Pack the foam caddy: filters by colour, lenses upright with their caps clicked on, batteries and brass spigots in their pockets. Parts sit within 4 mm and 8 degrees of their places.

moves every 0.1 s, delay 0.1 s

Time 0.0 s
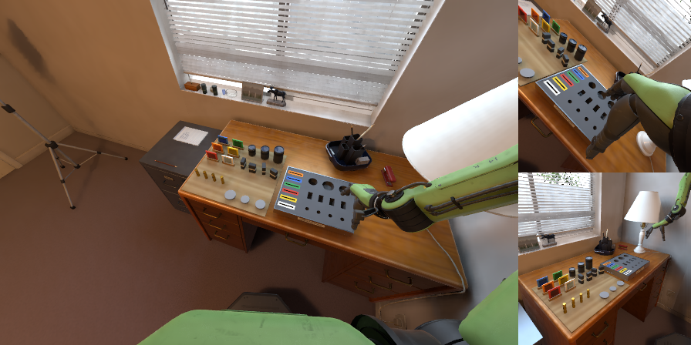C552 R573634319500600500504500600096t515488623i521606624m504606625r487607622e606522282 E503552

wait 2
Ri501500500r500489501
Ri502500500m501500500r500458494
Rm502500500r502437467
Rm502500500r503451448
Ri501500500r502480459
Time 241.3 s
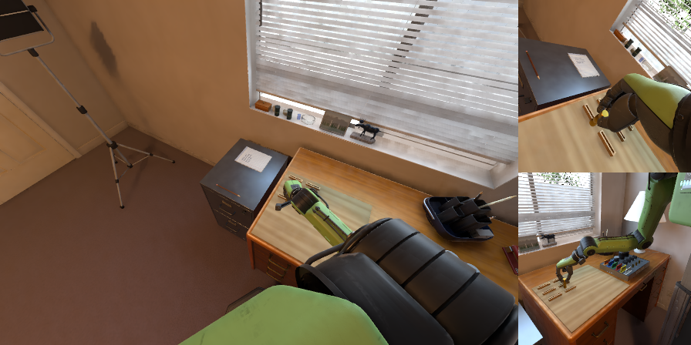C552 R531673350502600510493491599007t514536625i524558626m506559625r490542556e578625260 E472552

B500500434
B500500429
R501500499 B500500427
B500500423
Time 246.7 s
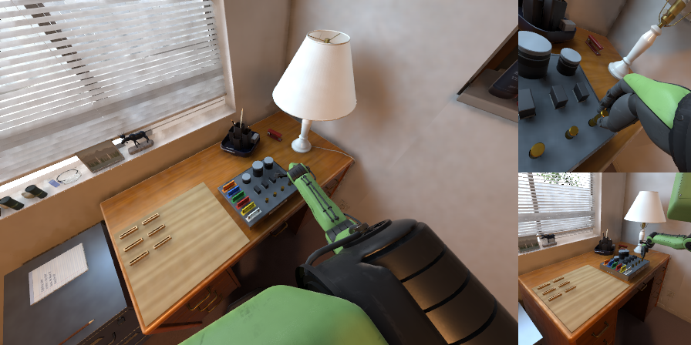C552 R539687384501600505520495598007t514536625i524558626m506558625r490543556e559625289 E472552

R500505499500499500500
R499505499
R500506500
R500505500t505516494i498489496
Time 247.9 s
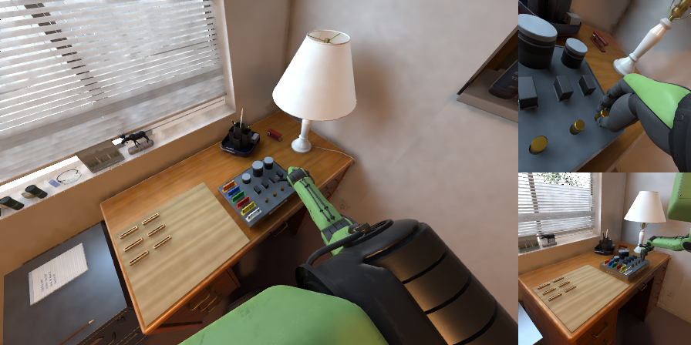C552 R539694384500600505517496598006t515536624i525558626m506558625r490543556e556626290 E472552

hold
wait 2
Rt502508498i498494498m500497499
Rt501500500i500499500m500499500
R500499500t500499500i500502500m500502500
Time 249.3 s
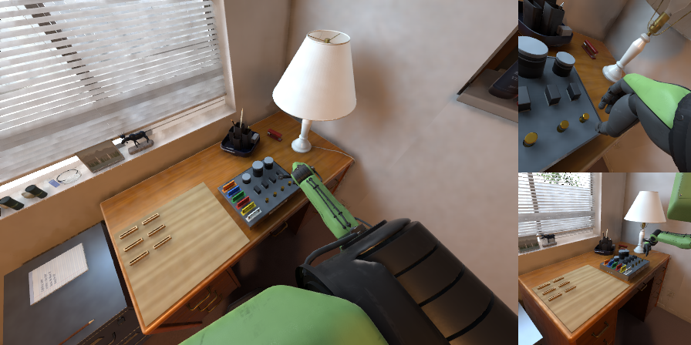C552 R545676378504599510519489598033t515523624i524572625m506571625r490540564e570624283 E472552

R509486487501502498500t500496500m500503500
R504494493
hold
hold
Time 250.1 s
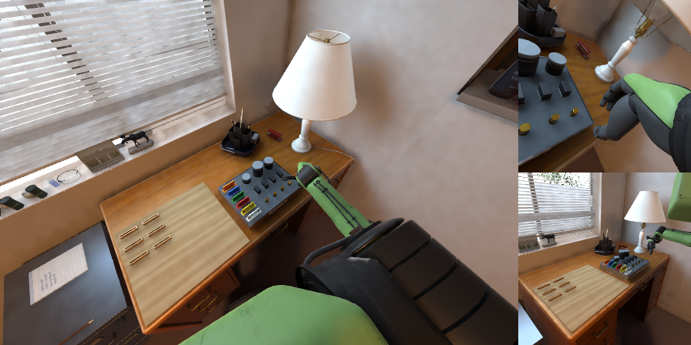C552 R547672375506599511521488597040t515519624i523574626m506574625r490540566e575622280 E472552

hold
hold
hold
hold
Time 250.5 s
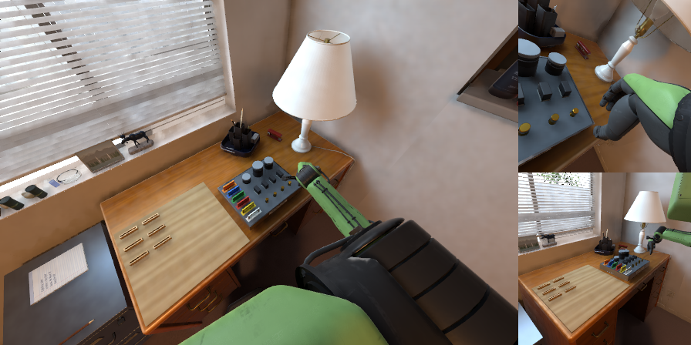C552 R547672375506599511521488597040t515519624i523574626m506574625r490540566e575622280 E472552

done
